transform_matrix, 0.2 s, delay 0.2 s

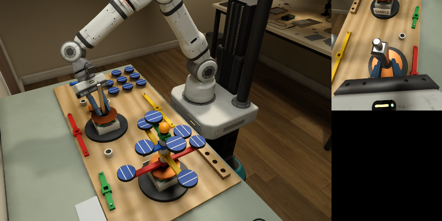R 548 69 942, -15 57 -81, 97 26 0, 27. Camera 708 792 1508, -39 -67 -63, -87 50 0
matrix: -0.207 0.967 -0.149 0.548 0.785 0.255 0.565 0.069 0.585 0.000 -0.811 0.942; gripper: 0.027

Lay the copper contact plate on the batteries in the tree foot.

matrix: -0.206 0.967 -0.150 0.549 0.785 0.255 0.564 0.069 0.584 -0.002 -0.812 0.942; gripper: 0.062
